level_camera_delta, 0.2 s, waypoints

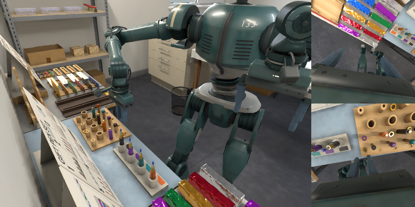R -129 469 680, 0 100 0, -65 0 76, 23. L 260 254 388, 0 100 0, -80 0 60, 110. Base. Camera 1355, 1 51 86, 100 -2 0

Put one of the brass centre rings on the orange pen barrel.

R499517509500500500500 L500500500 B500500500
